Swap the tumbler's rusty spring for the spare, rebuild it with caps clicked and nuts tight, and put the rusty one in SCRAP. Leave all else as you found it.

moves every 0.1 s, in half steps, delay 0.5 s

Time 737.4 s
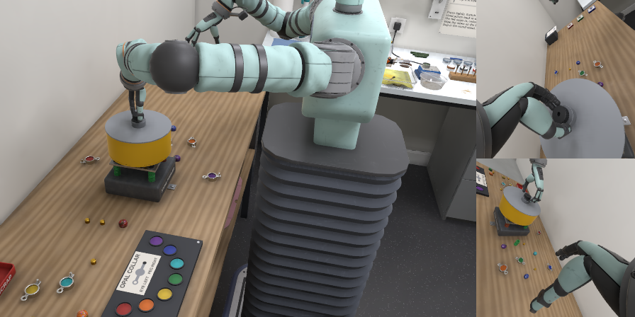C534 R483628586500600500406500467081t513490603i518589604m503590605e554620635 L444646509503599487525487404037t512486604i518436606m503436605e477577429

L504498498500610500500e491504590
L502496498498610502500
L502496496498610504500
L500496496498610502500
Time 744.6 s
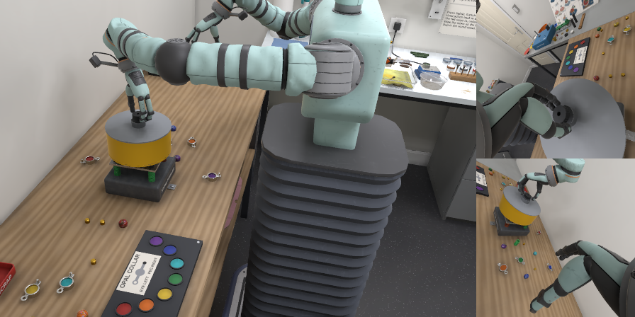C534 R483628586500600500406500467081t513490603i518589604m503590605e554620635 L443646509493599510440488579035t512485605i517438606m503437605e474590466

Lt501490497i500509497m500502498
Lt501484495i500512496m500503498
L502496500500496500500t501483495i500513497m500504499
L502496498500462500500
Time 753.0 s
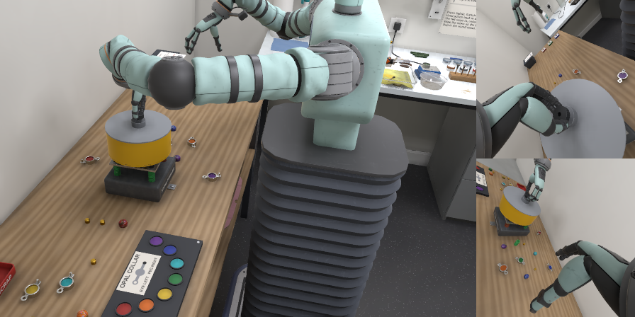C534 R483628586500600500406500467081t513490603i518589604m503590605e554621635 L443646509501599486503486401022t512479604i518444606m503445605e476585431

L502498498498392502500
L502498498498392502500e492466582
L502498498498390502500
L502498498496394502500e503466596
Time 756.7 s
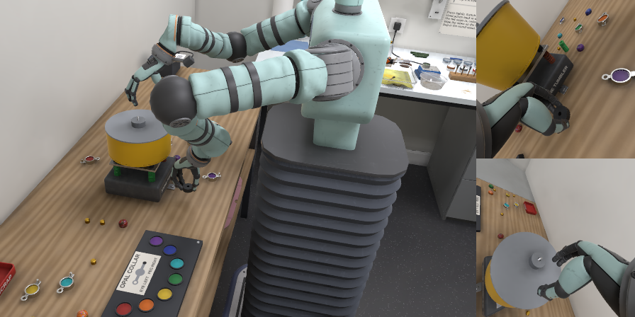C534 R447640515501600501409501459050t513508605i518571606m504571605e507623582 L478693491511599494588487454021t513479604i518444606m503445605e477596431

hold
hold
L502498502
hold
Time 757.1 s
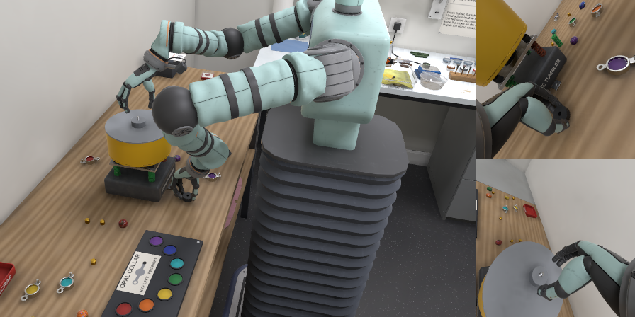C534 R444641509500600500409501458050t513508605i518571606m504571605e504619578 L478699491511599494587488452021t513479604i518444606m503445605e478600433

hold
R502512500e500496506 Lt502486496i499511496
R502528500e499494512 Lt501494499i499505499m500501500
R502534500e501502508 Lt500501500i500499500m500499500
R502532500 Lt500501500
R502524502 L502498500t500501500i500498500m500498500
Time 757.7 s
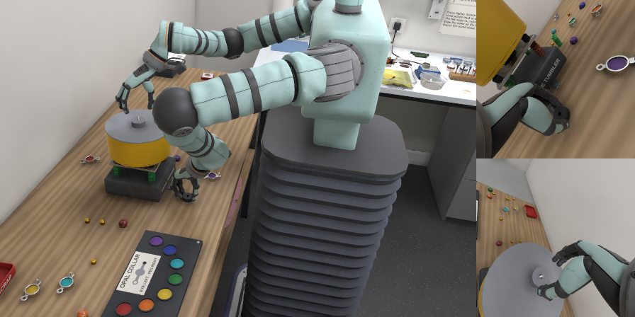C534 R444641509500600500409500458050t513508605i518571606m504571605e504619578 L478700491511599494587488452021t513479604i518444606m503445605e478600433

R504516502 Lt500502500i500498500m500497500
R504512500 Lt500504500i500495500m500495500
R504508500 L502494502t500507500i500492500m500492500
L502480502t500505500i500494500
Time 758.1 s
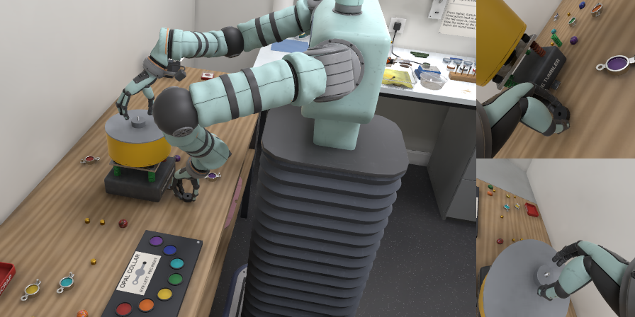C534 R443647509500600500409500458050t513508605i518571606m504571605e504619580 L478700491511599494587488452023t513480605i518443606m503444605e478600433

L502466500
L502464500
L500468500
L500476500
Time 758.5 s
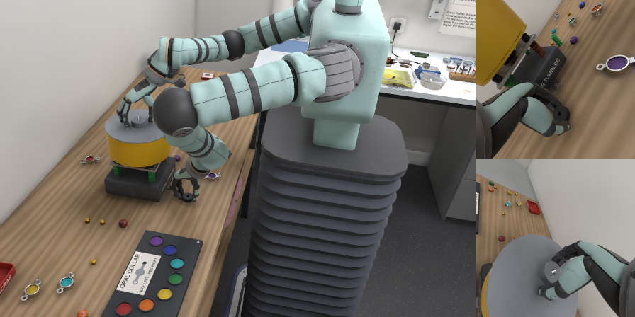C534 R443652509500600500409500458050t513508605i518571606m503571605e505621580 L478700491511599494587488452029t513482605i518440606m503441605e478600433

L502484502
L502490502
Rm500499501 Li499500499
Ri501500499
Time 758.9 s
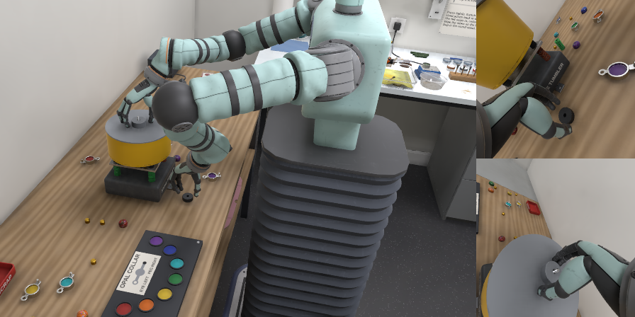C534 R444652509500600500409500458050t513508605i518571606m503571605e505621580 L478694491510599494587488452040t512487605i518434606m503435605e477596431

hold
hold
hold
Ri499500500 L502498502
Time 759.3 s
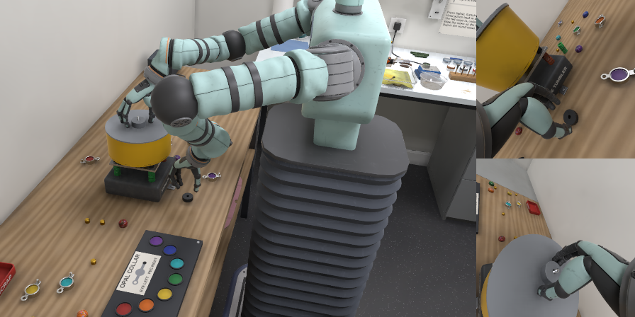C534 R444652509500600500409500458050t513508605i518571606m503571605e505621580 L478691491510599494587488452040t512487605i518434606m503435605e477594431

L502498504
Rt500500499i499500501
Ri500500501
Rm500501500
Rt500500501
R502500502t500500501
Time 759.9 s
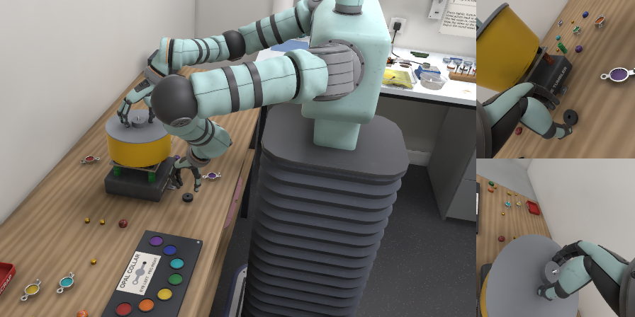C534 R444652509500600500409500458050t513508605i518570605m503570605e505621580 L478691491511599494587488452040t512487605i517434605m503435605e477594431

R502494502
R502492500t500505500i500495500m500495500
Rm500495500
Ri500496500m500495500
Rt500504500i500495500m500495500
R504496502t500504500i500495500m500495500
Rt500504500i500494500m500495500
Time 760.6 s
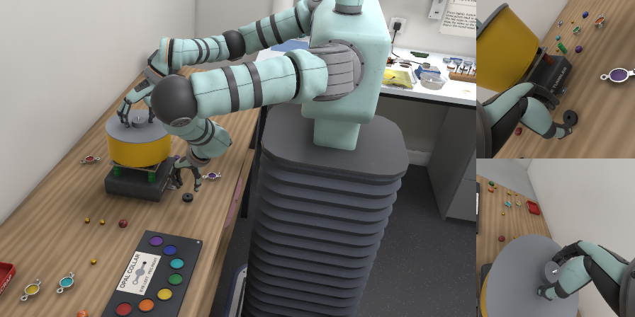C534 R444652509500600500409500458050t513508605i518571606m503571605e505621580 L478691492511599494587488452040t512487605i517434605m503435605e477594431

Rt500504500i500494500m500495500
Rt500504500i500499500m500495500
Rt500504499i500496499m500499499
Rt501512498i500491498m500497499 L502496502
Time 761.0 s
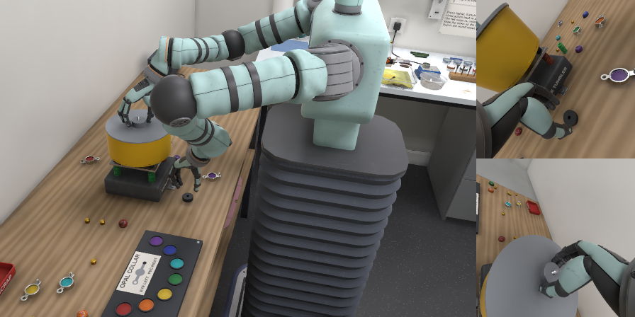C534 R443651509500600500409500458039t513513605i518565606m504564605e505621580 L478691492511599494587488452040t512487605i517434605m503435605e477594431

Rt501518496i500488497m500495498
hold
Rt501518495i499487497m500493498
Rt501519495m500492498
Ri499486497
Ri499486496
Rt501520495
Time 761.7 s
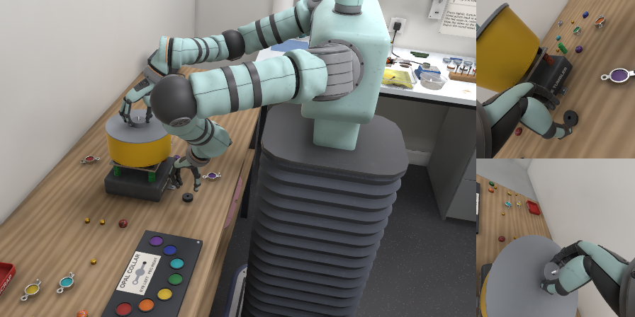C534 R444651509500600500409500458029t513518604i518560605m503560605e505621580 L478691492511599494587488452040t512487605i517434605m503435605e477594431

R502492502i499486496
R502482502t502521494
R504466502
R504448502
R502440506 L502484500
R503448512500502500500 L502462500e498468500
R504466532500504500500 L502438502e496442500
R503484562500506500500 L500416504
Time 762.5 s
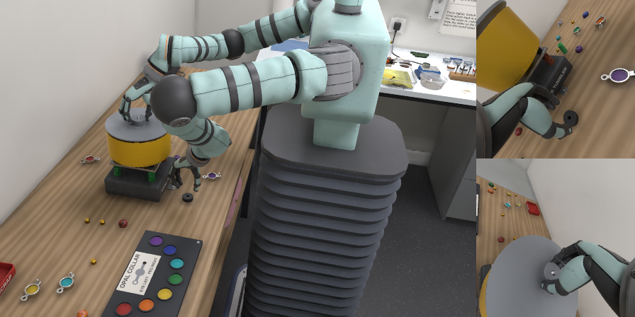C534 R443649509500600500409500458029t513518605i518559605m503559605e504620580 L478691492511599494587488452040t512487605i517434605m503435605e477594431

R504498588500510500500 L495402508
R504508603500510500500e511506537 L489396509e513406493
R504518607500510500500e539518571 L487402511500516500500e521404491
R506524607500510502500 L483412511500544498500
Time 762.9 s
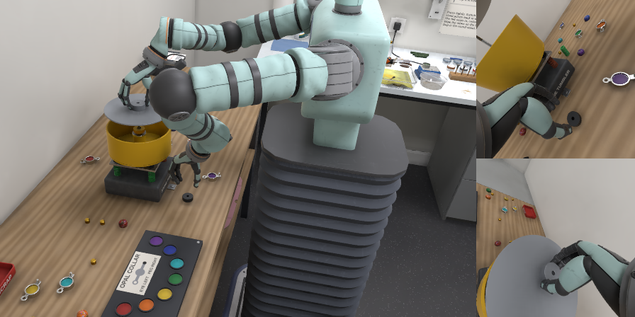C534 R443638511500600500409500459029t513518604i518559605m503559605e502615581 L478685491511599494587488452040t512487605i517434605m503435605e477590431

R504530605500510500500 L481424513498568498500
R502530602500510500500 L477434514498586500500
R502526582500510500500 L477450514500578500500
R502514550 L483468511502548500500
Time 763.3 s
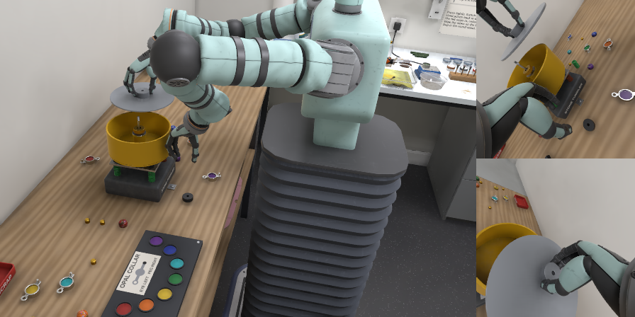C534 R443639530501600500406501466029t513518604i518559605m503559605e506617593 L476664493510599494586488451040t512487605i517434605m503435605e478572429

R502506526502502500500 L489482507502526500500
R503502516502502500500 L492488503500518500500
R503502514 L492488503502518502500
R503504516500502500500 L496490504500518500500e504488528
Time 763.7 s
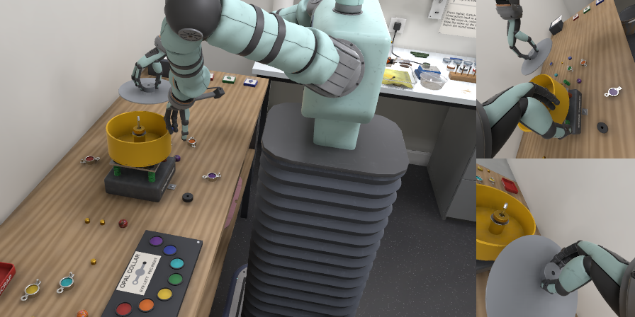C534 R444646553500600500404500473029t513518604i518559605m503559605e517621609 L471649495506599489549487414040t512487605i517434605m503435605e485551428

R503504518 L496492502498518500500e501498514
R503504518500502500500 L494490500496520500500e499500510
R503502518500504500500t501520494m501492497 L494488502498520500500e497500508
R503502518 L494490504500518500500e497502508
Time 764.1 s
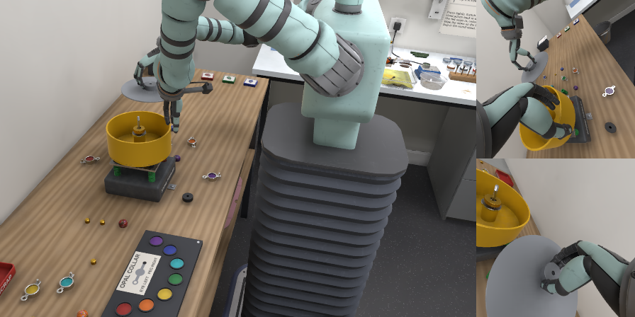C534 R444649559500600500403500475029t513518604i518559605m503559605e521621613 L468645497504599489529488405040t512487605i517434605m503435605e488539441

R503506518 L494490506500520500500
R503518544500504500500 L477486514500546500500
R502532578500510500500 L458482525502578500500e471540514
R503542596500512500500 L448494530502594500500e452578504
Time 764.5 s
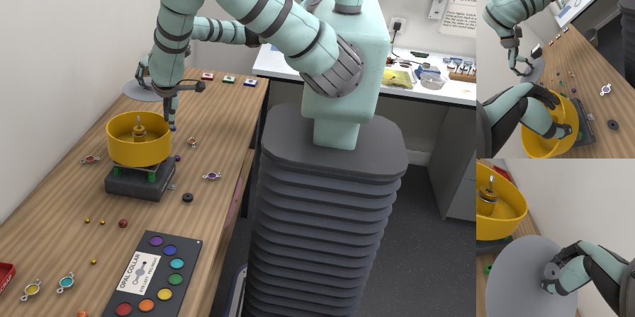C534 R444650564500600500403500477029t513518604i518559605m503559605e523622615 L466643498502599488515487402040t512487605i517434605m503435605e489537444

R503546598502510500500 L442506528500598502500e446598522
R503550594502510500500 L442516522498598502500
R503552590500510502500 L448524522500596502500
R504556587500510502500 L464520519498596506500
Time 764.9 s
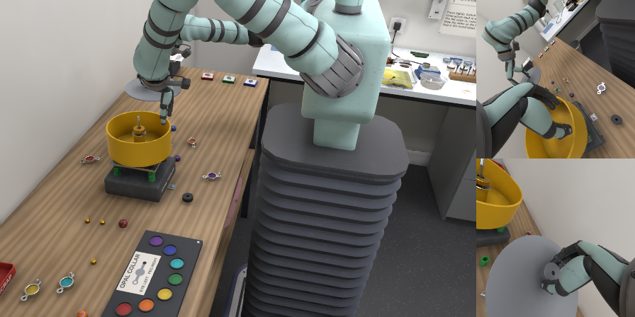C534 R444654572500600500402500480029t513518604i518559605m503559605e526623618 L462641500499599488486488402040t513487605i517434605m503435605e488538447

R504562585502512500500 L481514513495596516500e495546570
R506570577502512500500 L494506504496594522500e507508547
R505576565500510500500 L502500494500594526500
R503574542500508500500 L503496492502596522500
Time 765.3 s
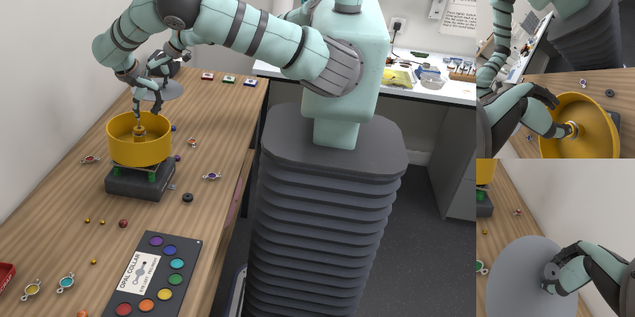C534 R444666594500600500401500488029t513518604i518559605m503559605e535625623 L448644507490599492422488438040t513487605i517434605m503435605e478556453

R503570518502508502500 L503498492503596512500
R500554504 L500496494500596502500
R500538498 L498496496494598496500
R500522496 L498498498488592493500
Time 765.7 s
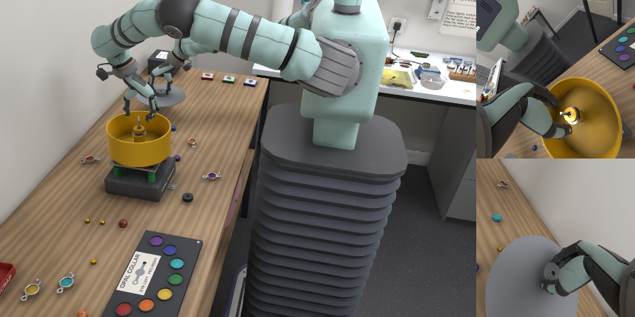C534 R444681612500600500400500496029t513518604i518559605m503559605e540628625 L443647510476597502403476506040t512487605i517434605m503435605e476566467

R502512496 L500496498483584491500
R502504496 L500496498482566493500e508506529
L502496500486548497500
L502498498488534499500
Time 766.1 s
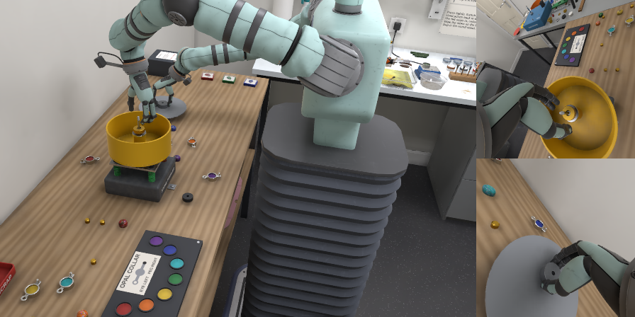C534 R444696617500600500400500500029t513518604i518559605m503559605e539633620 L443647509479595522435470569040t513487605i517434605m503435605e479560470

L502498498492522499500
L502498498496512500500
hold
hold
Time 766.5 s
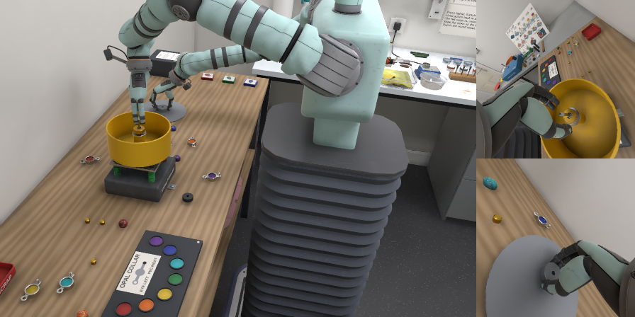C534 R444699617500600500400500500029t513518604i518559605m503559605e538634618 L443647510497598517483482597040t513487605i517434605m503435605e480560477

hold
L502496498
hold
hold
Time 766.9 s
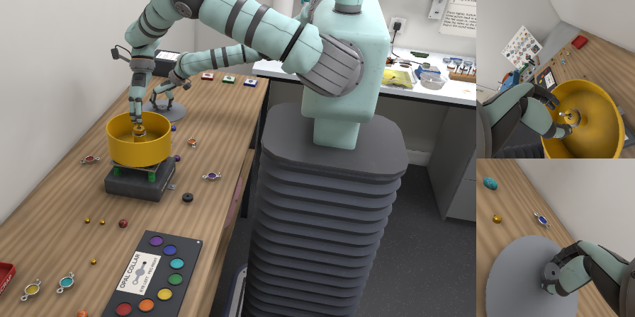C534 R444699617500600500400500500029t513518604i518559605m503559605e538634618 L443647510500599512497488599040t513487605i517434605m503435605e482559480

hold
hold
L500498496
L500498494
L502496494
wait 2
Rt501518496i499488497m501493498 L502518496
Rt500508499i499495499m500497499 L502536496
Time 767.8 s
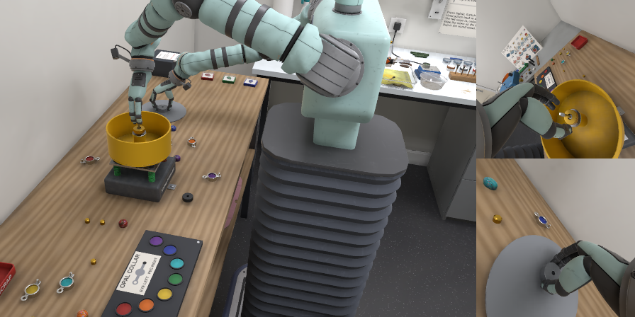C534 R444699617500600500400500500029t513518604i518559605m503559605e538634618 L443647509500599512497488599040t513487605i517434605m503435605e482559480

Rt500499500i500501500m500501500 L500536496
L502530496
Rt500499500i500502500m500502500 L502522498
Rt500498500i500502500m500502500 L502512498t500497500i500502500m500503500
